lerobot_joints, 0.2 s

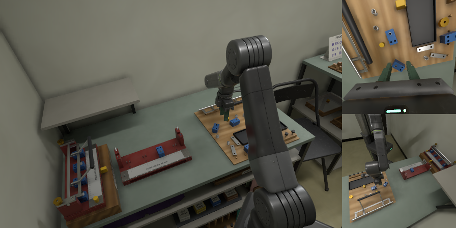R joints 46 49 74 0 57 -91, 405 -453 105, 0 1 -100, -70 71 1, 40. Torso joints 485. Base. Camera 107 386 851, 47 -62 -63, -84 -54 -10
{"j1.pos": 46.1, "j2.pos": 48.7, "j3.pos": 74.3, "j4.pos": 0.1, "j5.pos": 57.3, "j6.pos": -90.9, "grip.pos": 37, "t1.pos": 485.3, "forward.pos": 0.0, "left.pos": 0.0, "turn_left.pos": 0.0}

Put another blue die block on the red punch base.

{"j1.pos": 51.1, "j2.pos": 51.7, "j3.pos": 70.6, "j4.pos": 0.2, "j5.pos": 57.5, "j6.pos": -106.4, "grip.pos": 37, "t1.pos": 485.2, "forward.pos": 0.0, "left.pos": 0.1, "turn_left.pos": 0.0}
